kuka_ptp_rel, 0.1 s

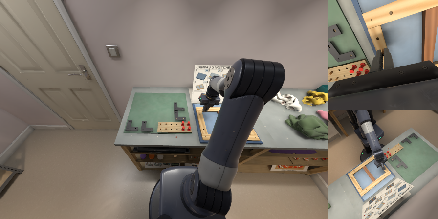R joints 15 37 83 1 60 -15, 518 -117 105, 0 1 -100, 1 -100 -1, 7. Torso joints 519. Base. Camera 19 155 682, 65 1 -76, 2 -100 0

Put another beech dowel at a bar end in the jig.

PTP_REL {A1 2.24, A2 1.82, A3 -3.17, A4 0.01, A5 1.36, A6 -2.24}
GRIP(0.0)
